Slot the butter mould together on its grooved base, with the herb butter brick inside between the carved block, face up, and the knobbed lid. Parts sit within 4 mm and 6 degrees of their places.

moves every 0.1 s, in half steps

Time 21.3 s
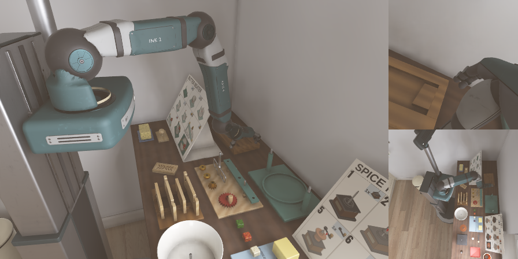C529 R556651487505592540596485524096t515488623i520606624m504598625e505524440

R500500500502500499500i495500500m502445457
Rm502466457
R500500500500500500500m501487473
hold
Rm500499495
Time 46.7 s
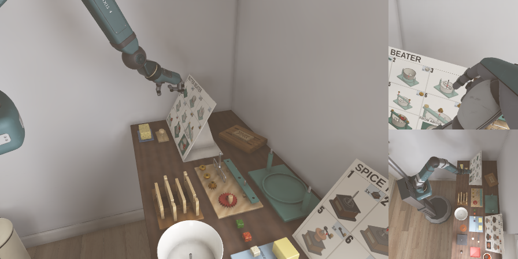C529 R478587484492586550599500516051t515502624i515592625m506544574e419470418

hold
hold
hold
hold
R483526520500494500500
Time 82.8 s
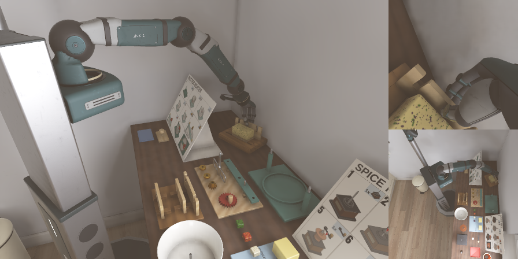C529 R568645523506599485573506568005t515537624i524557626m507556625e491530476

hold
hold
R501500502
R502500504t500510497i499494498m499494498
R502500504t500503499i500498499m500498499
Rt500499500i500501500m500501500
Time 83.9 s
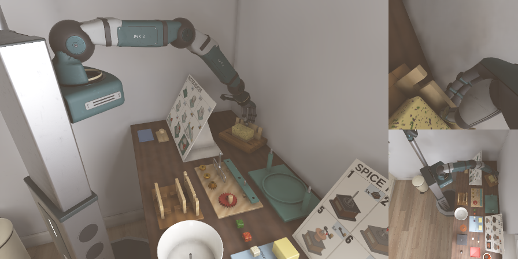C529 R568645524506599486573506568011t514534624i524560626m507559626e491531476

R500494500
R496494496t501500500m500501500
R492492493t501498500i500503500m500503500
R495478494m500503500
R496468497
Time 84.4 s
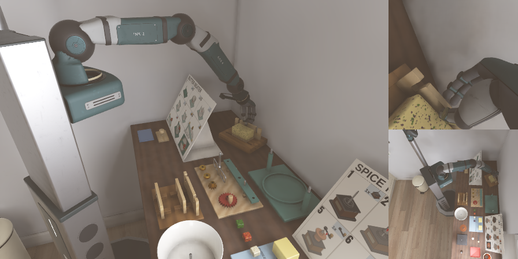C529 R567642523506599486573506568015t515532624i524562626m507562626e491527476

R500474500t500499500
R500490500
hold
hold
R488506486504504498500t500488500i500511500m500512500
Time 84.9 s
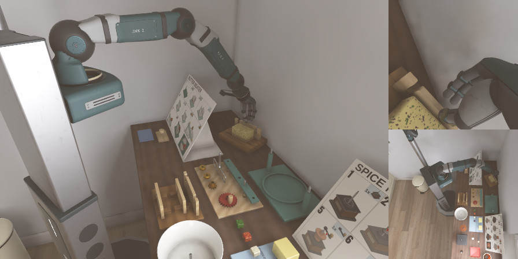C529 R567639523506599485573506568016t515531624i524563626m507563626e491524475

R476514474509508495500t500476500i500523500m499520500
R478522475508508494500t500467500i499533500m500533500
R487530484i499526499m500525500
R494538492t500484500m500516499
R499532498m500506499
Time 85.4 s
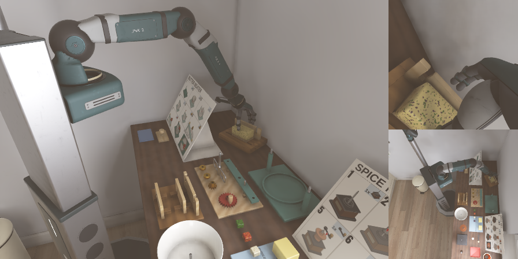C529 R563646518508599490576500565086t515496625i524598625m507597626e491524475

R503520501
R506506504
R507500505
R505498506
R501488502
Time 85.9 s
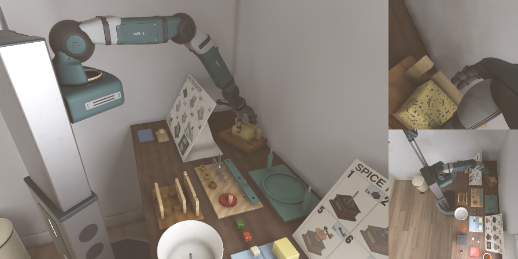C529 R564648519508599490576500565091t515493625i523599625m507599625e491527475

R496476496t500501499
R496458496
R496452497
R500466500t500499500
R500488500
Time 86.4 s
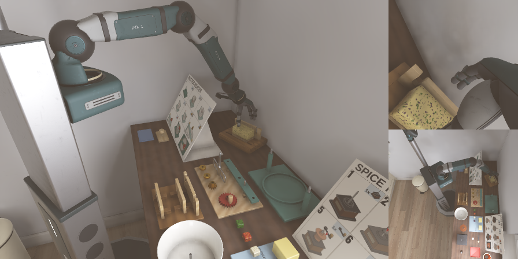C529 R563639519509599490576500565090t515494624i523600625m507599625e491518474

hold
hold
R498476492504508504500t500507500i500493500m500494500
R497450486510518506500t500512500i500487500m500488500
R499432480513522507500t500512500i500487500m500488500
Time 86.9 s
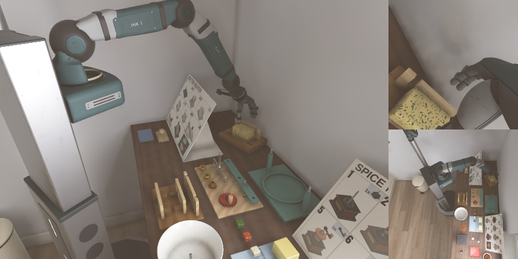C529 R563634517506600493580500560077t515500625i523592625m507593625e491513473

R498430479512522510500t500511500i500487500m500488500
R497440481511520508500t500511500i500487500m500488500
R497454486508516507500t500511500i500488500m500488500
R500474491504510504500t500510500i500488500m500488500
Rt500510500i500488500m500488500
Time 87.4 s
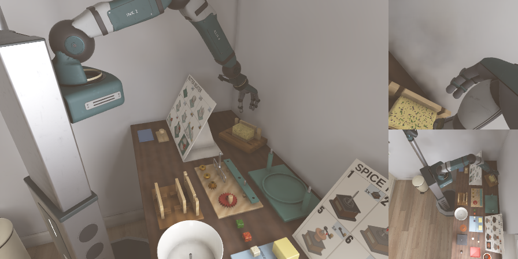C529 R562620514499600501589500546041t515517625i523573625m507574625e489500470

R502500499500500500500t500510500i500490500m500489500
Rt500510500i500495500m500495500
Rt500500499i500499500
Rt501504499i500496499m500496499
Rt500504500i500499500m500498500
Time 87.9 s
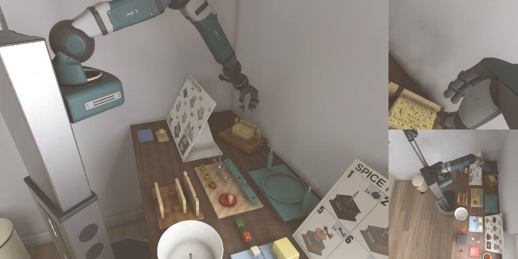C529 R562620513499600501589500546023t515526624i523563625m507565625e489500470

Rt500506499i500498499m500498499 B500500500
Rt501510498i500497499m500496499 B495500499
Rt500501500i500500501m500499500 B487500497
Rt500504499i500498500m500497499 B476500497
R496496497t499496502i500502501m500502501 B466500500
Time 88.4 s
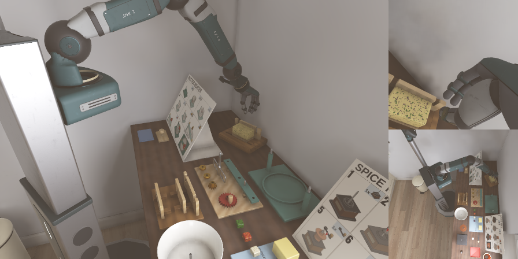C529 R562620505499600501590500544012t516534623i524561625m507561624e487500463

B458499500
Rt500497501 B450499498
B443499494
B437499492
B434499490
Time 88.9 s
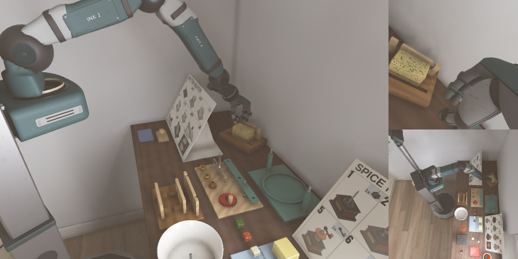C529 R546620480499600501591500541016t515531624i524562626m507562625e469500440

B431499487
B430499485
B431499485
B432499483
B435499483
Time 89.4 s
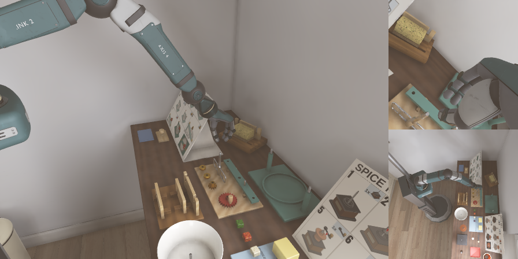C529 R523620446499600501593500536016t515531624i524562626m507562625e445500410

B440499483
B447499484
B454499485
B462499488
B471499490
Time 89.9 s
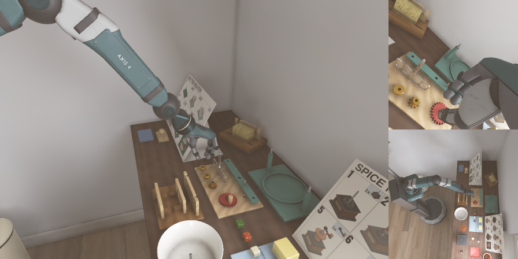C529 R506620420500600501595500532016t515531624i524562626m507562625e427500388

B481499492
hold
hold
hold
hold
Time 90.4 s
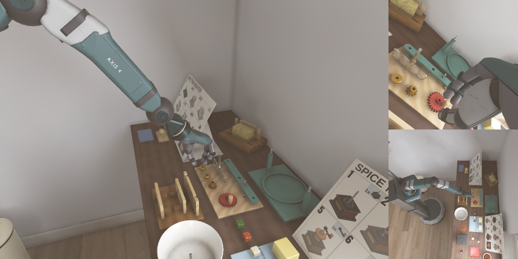C529 R504620414499600501595500530016t515531624i524562626m507562625e424500384

hold
hold
hold
hold
hold
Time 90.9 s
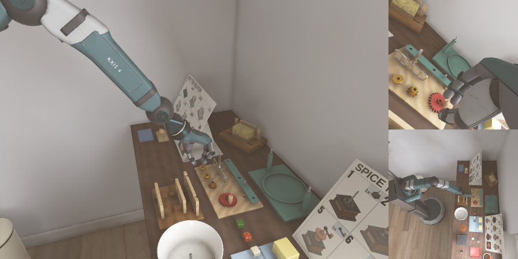C529 R504620415500600501595500530016t515531624i524562626m507562625e424500384

hold
hold
R489526479500504500500 B500500500
R478550457500506500500
R476556452500506500500
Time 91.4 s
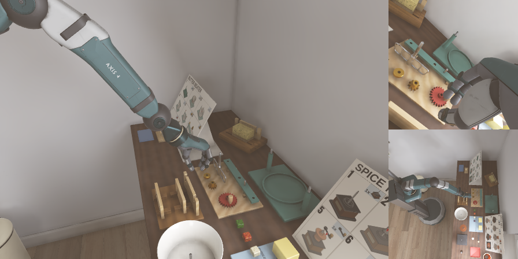C529 R502625411499600501596500528016t515531624i524562626m507562625e425502383

R481546458500506500500
R487528475500504500500
hold
R499500498
hold
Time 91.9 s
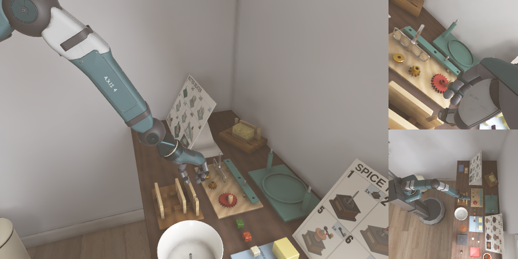C529 R499632405500600501597500526016t515531624i524562626m507562625e426505381

R500506500
R503532505500498500500
R504558512497496499500
R504562512
R502552508499498498500t500502500i500499500m500499500
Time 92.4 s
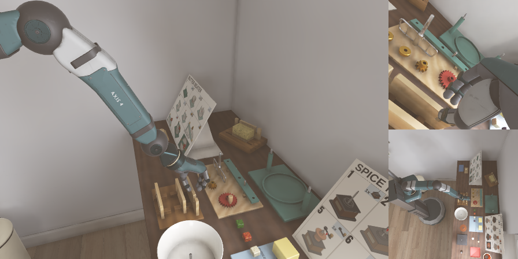C529 R500642407500600500596500528016t515531624i524562626m507562625e428514382

R500542504t500501500
R498534505500498500500
R496520511
R495506516500496500500
R494500519
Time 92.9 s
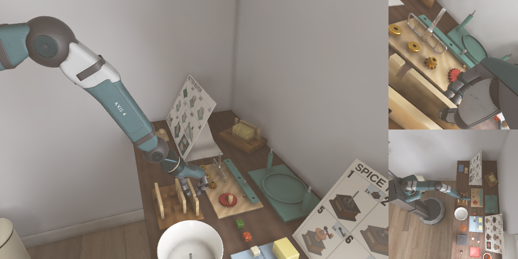C529 R499648410500600500595500530014t515532624i524561626m507561625e429520384

R495500521500496500500
R493500521500496500500
R493500521500496500500
R493500521500496500500
R495500521500496500500
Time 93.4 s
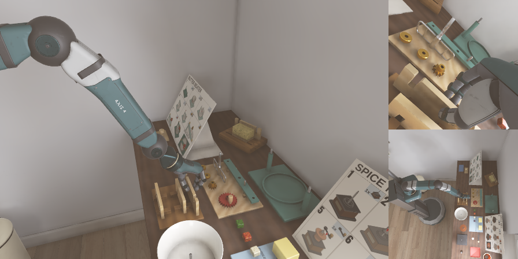C529 R497648415500600500594500533014t515532624i524561626m507561625e428521387

R497500513
hold
R498500501
Rt500505500i500495500m500495500
hold
Ri500494500m500495500
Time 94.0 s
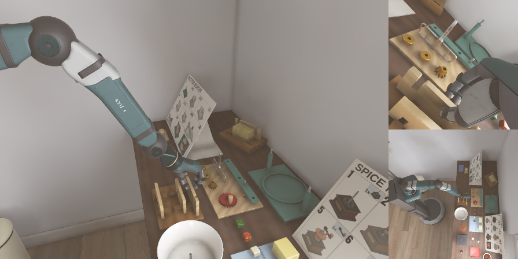C529 R497648416500600500594500534008t515535625i524558626m507558625e428521387

Rt500499500i500499500m500495500
Rt500504499i500497499m500499499
Rt501510497i499495498m499497498
Rt501516495i499493498m499496497
Rt501516494i498493497m499494497
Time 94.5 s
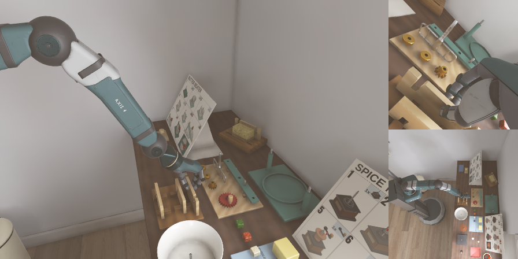C529 R497649416500600500594500534005t515536624i524557626m506556625e428521387

Rt501515495i498492497
Rt501507498i499496499m500497499
Rt500499500i501500500m501500500
Rt500497500i500502500m500502500
Rt500496500i500504500m500504500
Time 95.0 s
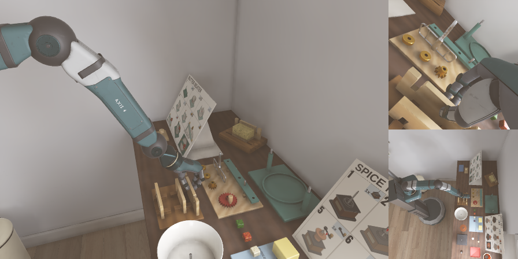C529 R497648416500600500594500534008t515534624i524558626m506557625e428521387

Rt500496500i500505500m500505500
Rt500498500i500505500m500504500
Rt500499500i500503500
Ri500501500m500501500
R502498490500502500500
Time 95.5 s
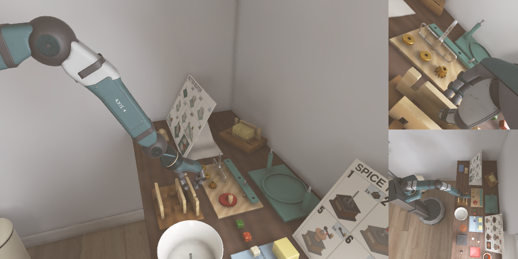C529 R497648416500600500594500534016t515531624i524563626m506562625e428521387

R507498474500504500500
R511498461499506498500
R514500457499506498500
R512500467500506500500
hold
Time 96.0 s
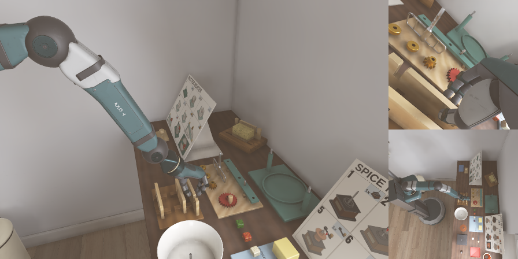C529 R499648408500600500596500529017t515531624i524563626m506562625e429520383

R502498495
hold
Rt500505500i500494500m500495500
hold
Rt500505500i500493499m500495500
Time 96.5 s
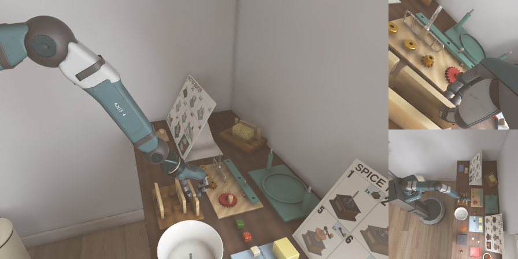C529 R500648407500600500596500529010t515534624i524559626m506559625e429520383

Rt500505500i500493499m500495500
Rt500501500i500498500m500499500
Rt501507498i499497499m500498499
Rt501513495i498495497m500496497
Rt502516494i498493497m499494496
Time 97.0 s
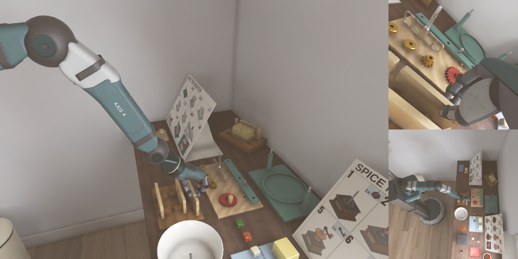C529 R500648407500600499596500529006t515536625i524557626m507557625e429520383

R500500500t501514495
Rt501514495i498492497m499493497
Ri498491497
hold
hold
R500478500
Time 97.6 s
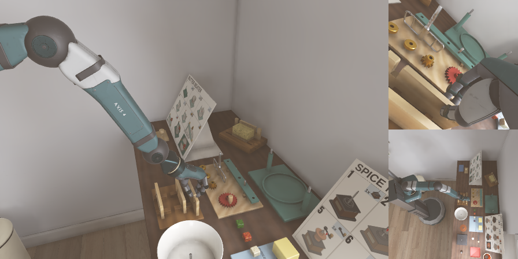C529 R500648407500600499596500529005t515536624i524556626m506557625e429520383

R500454500
R500430500
R496416502
R482414513500496500500
R463424530498492501500
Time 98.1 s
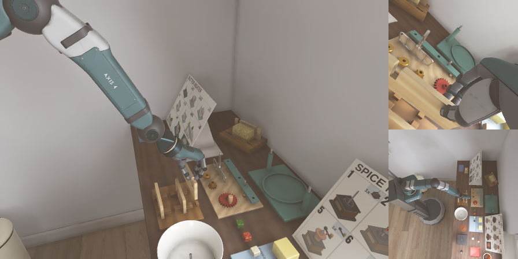C529 R497628409501600500595499531005t515536624i524556626m506557625e426504382

R443442547498488501500
R430458560501486502500
R425466565501484502500
R424466567501482502500
R420466567501482502500
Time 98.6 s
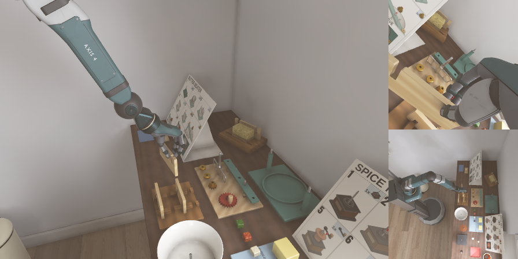C529 R479617424501600499590500544005t515536624i524556626m506557625e416489390

R420464567501482502500
R420464567501482502500
R425466565500482500500
R437474557500484500500
R453480544499488503500
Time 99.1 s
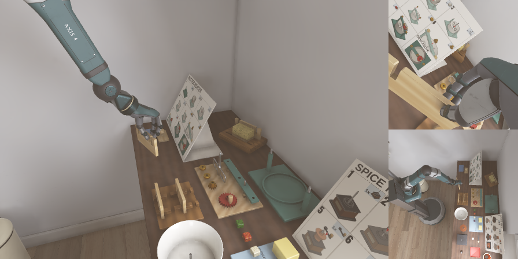C529 R461609439501600500582499557005t515536624i524556626m506557625e405479397

R472488525499494503500
hold
R497500504
hold
hold
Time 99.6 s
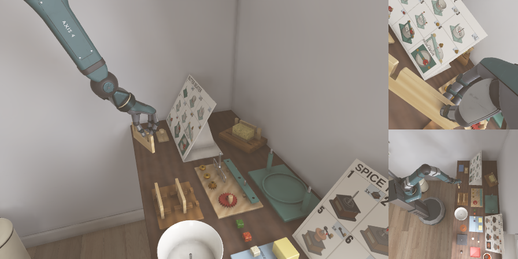C529 R458608442500600499581500558005t515536624i524556626m506557625e403478398

hold
B502500498
B509500491
B520500482
R504502503500500500500 B530499472
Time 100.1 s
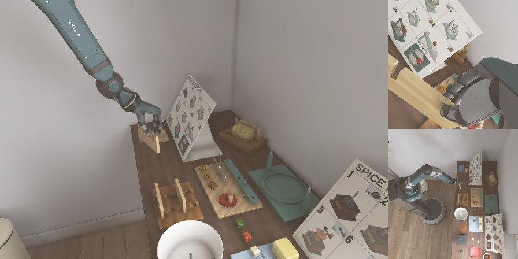C529 R465608440500600500583500555005t515536624i524556626m506557625e408478399

R505502502 B539499463
B548498456
R502500499 B556498449
B561497443
B565496439
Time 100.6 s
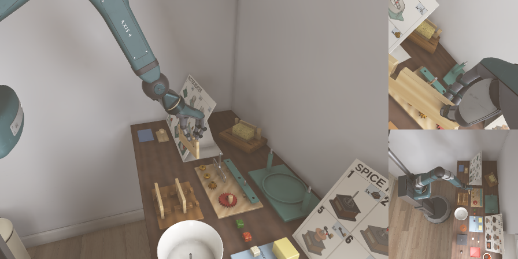C529 R504608431500600499592500539005t515536624i524556626m506557625e437478401

R501500497 B568496436
B570496436
B569496436
B568496437
B564496440
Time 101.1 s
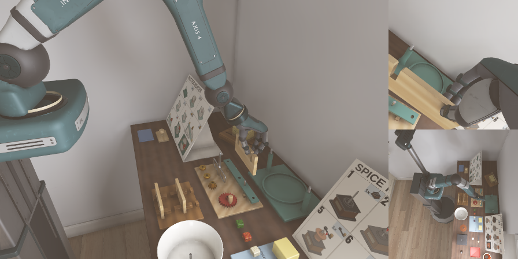C529 R549608409500600499599500516005t515536624i524556626m506557625e477478395

B558497446
B551497453
B543498460
B534498468
R496498502 B525499478
